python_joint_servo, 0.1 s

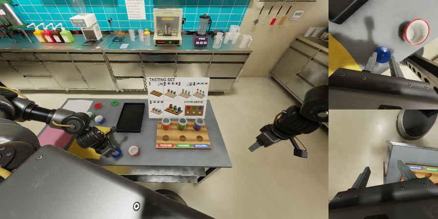R joints 103 43 -115 111 -71 3 117, 484 -310 193, 0 0 -100, -63 77 0, 76. L joints 75 77 -126 135 -38 -38 99, 269 384 51, 16 -10 -98, -49 -87 1, 35. Torso joints 891. Base. Head 20 49. Camera 123 27 704, 62 23 -75, 34 -94 0
right.servo_j([1.799, 0.752, -2.010, 1.945, -1.246, 0.054, 2.049])
right.gripper.move(0.076)
left.servo_j([1.315, 1.343, -2.199, 2.362, -0.665, -0.662, 1.731])
left.gripper.move(0.035)
torso.move(0.891)
base.move(0.000, 0.000, 0.000)
head.move(0.349, 0.851)

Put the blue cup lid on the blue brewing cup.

right.servo_j([1.799, 0.752, -2.010, 1.946, -1.246, 0.053, 2.050])
left.servo_j([1.216, 1.334, -2.152, 2.320, -0.600, -0.669, 1.668])
